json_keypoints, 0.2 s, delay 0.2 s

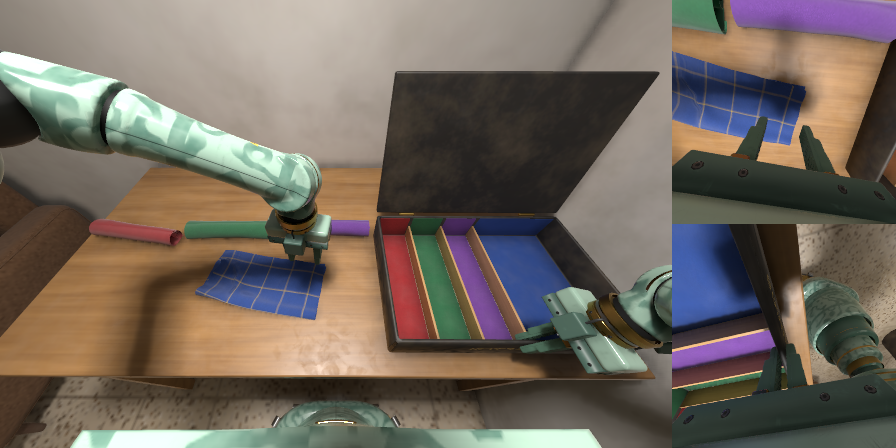R 264 -351 77, 0 33 -94, -100 1 0, 9. L 427 67 111, 1 1 -100, -15 -99 -2, 46. Base. Head 0 50. Camera 168 -1 530, 64 0 -77, 0 -100 0
{"right": {"points": [263.8, -390.6, 189.7, 278.4, -350.7, 76.5, 249.6, -350.5, 76.5]}, "left": {"points": [425.4, 65.2, 231.4, 421.9, 34.4, 110.9, 431.8, 99.4, 112.0]}, "base": [0.0, 0.0, 0.000], "head": [-0.001, 0.872]}

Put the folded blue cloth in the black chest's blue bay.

{"right": {"points": [262.6, -390.0, 190.8, 287.6, -350.2, 77.7, 237.7, -349.9, 77.7]}, "left": {"points": [425.0, 65.3, 231.6, 421.6, 34.6, 111.1, 431.5, 99.6, 112.1]}, "base": [0.1, -0.1, 0.000], "head": [-0.004, 0.872]}
